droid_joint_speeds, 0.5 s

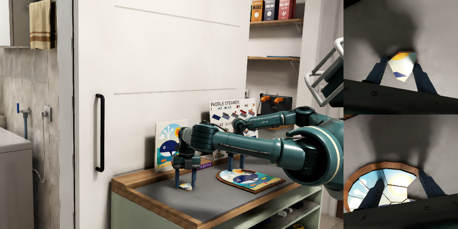R joints 99 14 -108 66 -76 79 49, 562 -72 33, 1 0 -100, 0 -100 0, 73. L joints 100 44 -109 81 -81 79 5, 537 275 27, 0 0 -100, -50 -86 0, 55. Torso joints 298. Base. Camera -465 1180 520, 76 -63 -15, -63 -78 4

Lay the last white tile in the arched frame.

[0.02, 0.00, 0.01, -0.01, 0.01, 0.02, -0.01, 0.37, 0.03, 0.00, 0.01, 0.00, 0.01, 0.03, 0.00, 0.56, 0.000, 0.000, 0.000, 0.000]
